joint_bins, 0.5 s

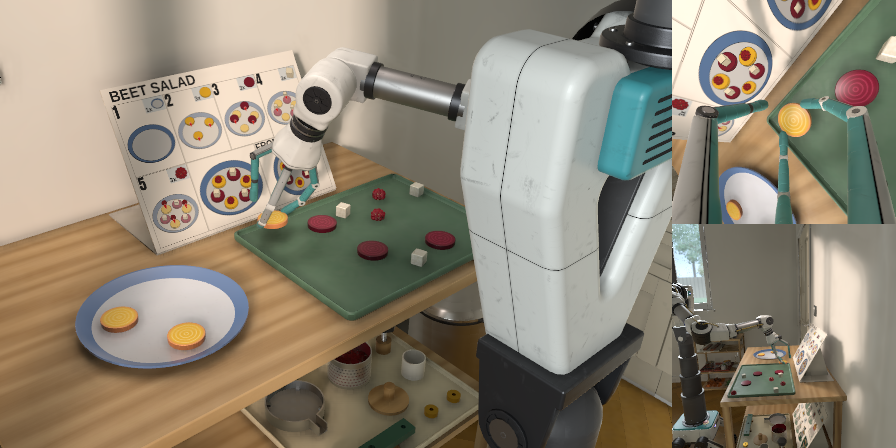R joints 49 36 -48 80 -134 71 20, 704 -176 58, 45 9 -89, -87 -17 -46, 57, tips 0 -34 199, 31 17 199, -31 17 200. Torso joints 473. Base. Camera -251 497 686, 65 -58 -49, -65 -76 2

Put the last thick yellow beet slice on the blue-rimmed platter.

136 114 122 146 121 148 147 61 128 128 128 127 128 128 129 128 127 128 128 128 128
